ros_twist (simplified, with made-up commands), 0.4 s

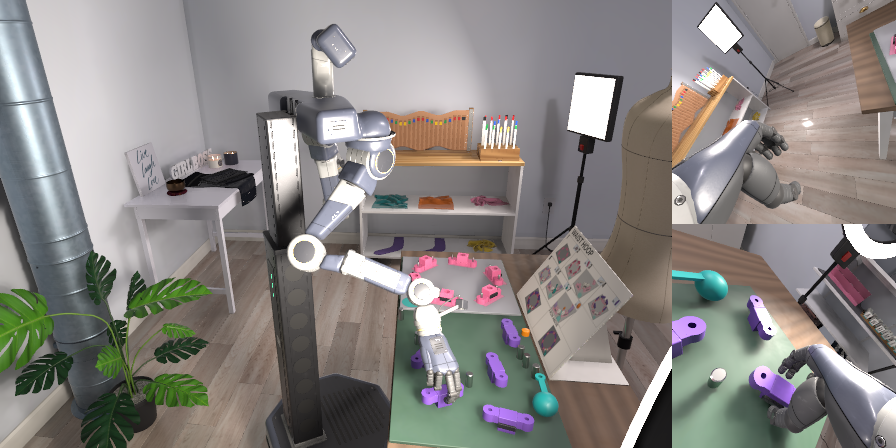R 115 -543 51, 0 1 -100, -9 -100 -1, 49, tips 15 15 124, 24 79 125, 7 78 125, -10 40 66, -21 39 59. L 302 470 212, 0 0 -100, -100 -8 0, 49, tips 15 -15 124, 21 -79 125, 4 -79 125, -12 -79 122, -28 -81 109. Base. Camera -400 -1278 849, 31 87 -38, 94 -35 -4

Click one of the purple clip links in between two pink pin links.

right_twist: {linear: {x: 0.000, y: 0.000, z: -0.024}, angular: {x: 0.00, y: 0.00, z: 0.00}}
right_gripper: {position: 0.046}
right_thumb: {thumb_x: 0.000, thumb_y: 0.006, thumb_z: 0.000}
right_index: {index_x: 0.000, index_y: -0.006, index_z: 0.000}
right_middle: {middle_x: 0.000, middle_y: -0.007, middle_z: -0.002}
right_ring: {ring_x: 0.000, ring_y: 0.000, ring_z: 0.000}
right_little: {little_x: 0.000, little_y: 0.000, little_z: 0.000}
left_twist: {linear: {x: 0.000, y: 0.000, z: 0.000}, angular: {x: 0.00, y: 0.00, z: 0.00}}
left_gripper: {position: 0.049}
left_thumb: {thumb_x: 0.000, thumb_y: 0.000, thumb_z: 0.000}
left_index: {index_x: 0.000, index_y: 0.000, index_z: 0.000}
left_middle: {middle_x: 0.000, middle_y: 0.000, middle_z: 0.000}
left_ring: {ring_x: 0.000, ring_y: 0.000, ring_z: 0.000}
left_little: {little_x: 0.000, little_y: 0.000, little_z: 0.000}
cmd_vel: {linear: {x: 0.000, y: 0.000}, angular: {z: 0.000}}
